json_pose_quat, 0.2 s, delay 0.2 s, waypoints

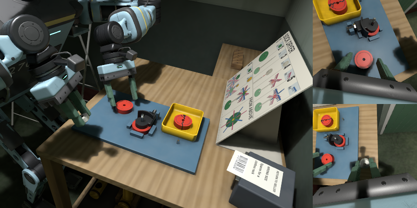R 479 -186 962, 43 13 -89, 26 -97 -1, 26. L 478 15 892, 42 -25 -87, -51 -86 1, 71. Camera 774 -502 1317, -27 76 -59, 91 40 10
{"right": {"position": [0.479, -0.186, 0.962], "rotation": [0.036, -0.965, -0.127, -0.228], "gripper": 0.026}, "left": {"position": [0.478, 0.015, 0.892], "rotation": [0.070, 0.933, -0.255, 0.242], "gripper": 0.071}}

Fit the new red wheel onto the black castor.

{"right": {"position": [0.480, -0.186, 0.961], "gripper": 0.000}, "left": {"position": [0.479, 0.014, 0.870], "rotation": [0.068, 0.934, -0.250, 0.244], "gripper": 0.070}}
